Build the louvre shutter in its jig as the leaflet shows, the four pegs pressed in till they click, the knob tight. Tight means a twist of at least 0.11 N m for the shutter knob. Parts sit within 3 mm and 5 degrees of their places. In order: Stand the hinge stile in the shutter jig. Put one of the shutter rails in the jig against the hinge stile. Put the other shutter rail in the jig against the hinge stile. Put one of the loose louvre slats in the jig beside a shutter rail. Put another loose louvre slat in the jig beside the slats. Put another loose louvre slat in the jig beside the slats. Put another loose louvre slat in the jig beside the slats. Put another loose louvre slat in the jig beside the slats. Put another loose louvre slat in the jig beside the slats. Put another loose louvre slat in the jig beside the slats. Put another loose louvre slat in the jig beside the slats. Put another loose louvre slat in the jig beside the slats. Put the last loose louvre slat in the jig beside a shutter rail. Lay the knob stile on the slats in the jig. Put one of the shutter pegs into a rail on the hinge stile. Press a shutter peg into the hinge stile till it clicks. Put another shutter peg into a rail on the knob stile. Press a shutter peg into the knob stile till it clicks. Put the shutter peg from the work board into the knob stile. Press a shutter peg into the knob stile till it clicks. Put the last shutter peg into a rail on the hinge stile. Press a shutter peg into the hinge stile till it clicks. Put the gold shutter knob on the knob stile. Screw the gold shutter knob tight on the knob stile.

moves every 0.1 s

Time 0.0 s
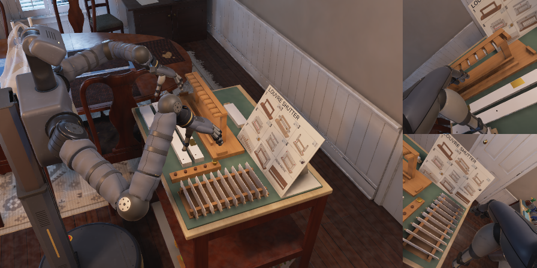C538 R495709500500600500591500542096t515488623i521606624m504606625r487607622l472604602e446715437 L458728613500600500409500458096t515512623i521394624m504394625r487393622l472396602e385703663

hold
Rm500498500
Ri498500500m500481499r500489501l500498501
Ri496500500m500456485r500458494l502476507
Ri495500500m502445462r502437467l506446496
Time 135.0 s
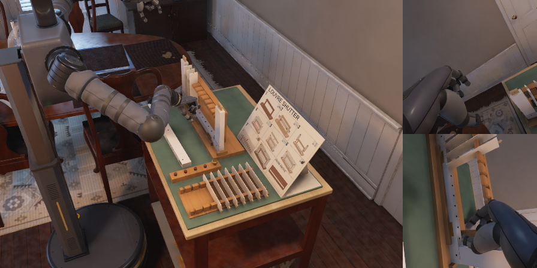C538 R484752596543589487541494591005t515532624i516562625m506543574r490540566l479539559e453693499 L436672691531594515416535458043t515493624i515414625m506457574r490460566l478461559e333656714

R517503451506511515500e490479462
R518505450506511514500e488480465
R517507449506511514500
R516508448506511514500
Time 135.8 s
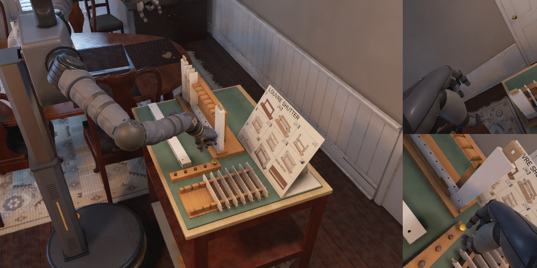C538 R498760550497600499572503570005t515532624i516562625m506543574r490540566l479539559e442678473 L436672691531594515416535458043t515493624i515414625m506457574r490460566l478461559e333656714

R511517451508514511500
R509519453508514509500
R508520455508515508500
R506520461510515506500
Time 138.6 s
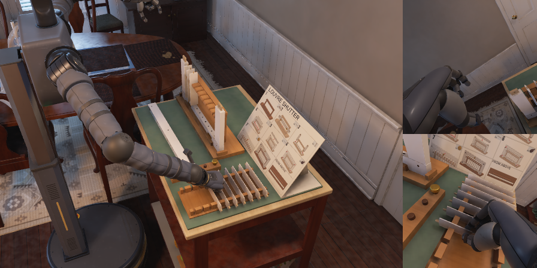C538 R503783521485594531593502537000t515536624i516555626m506543574r490540566l479539559e433687469 L436672691531594515416535457043t515493624i515414625m506457574r490460566l478461559e333656714

R500500500t500504498i501493497m500500499r500500499
Rt501510496i502488495m500500497r500500497l500500497
Rt501514495i502486494
Rt501513496i502487495m500500497r500500497
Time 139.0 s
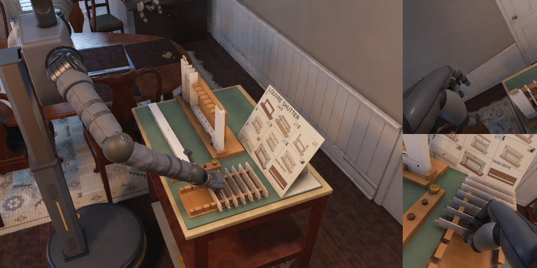C538 R503783521485594531593502537000t515537623i516554625m506544571r490540563l479540557e433687469 L436672691531594515416535457043t515493624i515414625m506457574r490460566l478461559e333656714

Rm500500497r500500497l501501498
Rm500500497l501501498
R500496500m500500497r500500497l501501498
R500492500m500500497r500501497l500500498
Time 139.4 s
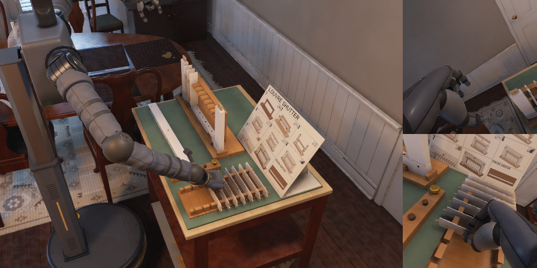C538 R503782521485594531593502537000t515538623i516554625m506544568r490540560l479541554e433687469 L436672691531594515416535458043t515493624i515414625m506457574r490460566l478461559e333656714

R500488500
R500484500m500500497r500501497l500500498
R500478500
R500475501500499500500
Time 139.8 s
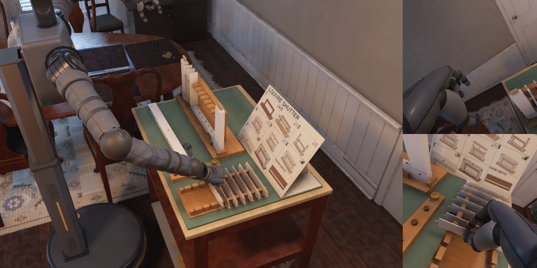C538 R503774521485594531593502537000t515538623i516554625m506544565r490541557l479541552e433681466 L436672691531594515416535458043t515493624i515414625m506457574r490460566l478461559e333656714

R499480504497493500500m500501498r500501499l500501499
R499486509494486500500
R498487516493483498500
R496486522493483495500r499501499
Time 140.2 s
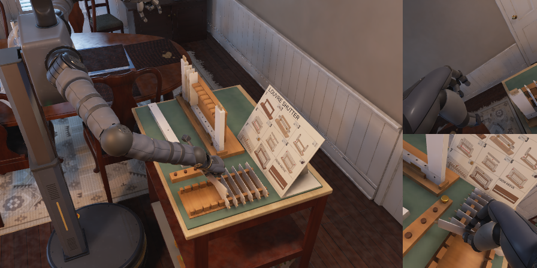C538 R502768525483597519584504555000t515538623i516554625m506545563r490542556l478542551e434677466 L436672691531594516416535458043t515493624i515414625m506457574r490460566l478461559e333656714

R494484527493484492500
R492483531493485491500
R490483535493485491500
R489484539492486490500
